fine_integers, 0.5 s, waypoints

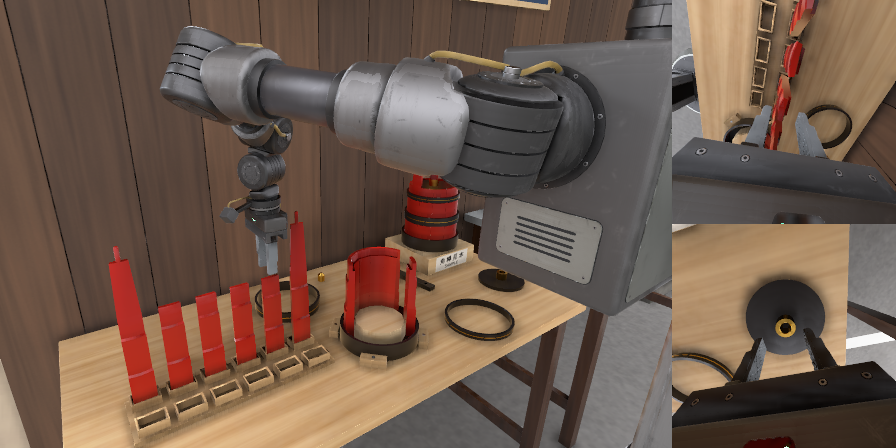R 498 -468 76, -1 0 -100, -1 -100 0, 54. L 566 292 240, 0 0 -100, 100 -1 0, 35. Base. Camera -191 620 631, 78 -52 -35, -56 -83 0
49818,-46780,7611,31411,-156,-90,5392,56631,29241,23965,-22294,-22079,-15,3498,0,0,0

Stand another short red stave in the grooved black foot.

49815,-46775,7614,31411,-155,-92,5392,56703,29075,18515,-22294,-22087,-19,3498,0,0,-1
